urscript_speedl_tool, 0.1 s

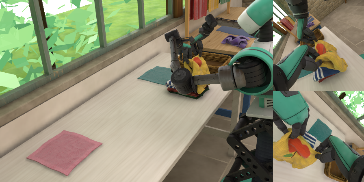R 328 662 1749, 15 98 -9, -79 17 58, 2, tips 11 36 125, 21 52 126, 3 54 126, -13 48 122, -28 49 110. L 250 661 1647, 12 99 1, -56 7 -83, 0, tips 18 -44 121, 20 -60 125, 4 -57 125, -12 -53 122, -28 -54 110. Base. Camera 880, -3 45 89, 100 7 0

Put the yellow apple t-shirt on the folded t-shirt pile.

speedl(in_tool([-0.003, 0.013, 0.001, 0.00, 0.00, 0.00]), a=5) # right
rq_move(255) # right
set_thumb([0.000, 0.000, 0.000]) # right
set_index([0.000, 0.000, 0.000]) # right
set_middle([0.000, 0.000, 0.000]) # right
set_ring([0.000, 0.000, 0.000]) # right
set_little([0.000, 0.000, 0.000]) # right
speedl(in_tool([-0.007, 0.002, 0.006, 0.02, 0.05, -0.03]), a=5) # left
rq_move(255) # left
set_thumb([0.000, 0.000, 0.000]) # left
set_index([0.000, 0.000, 0.000]) # left
set_middle([0.000, 0.000, 0.000]) # left
set_ring([0.000, 0.000, 0.000]) # left
set_little([0.000, 0.000, 0.000]) # left
set_base([0.000, 0.000, 0.00])
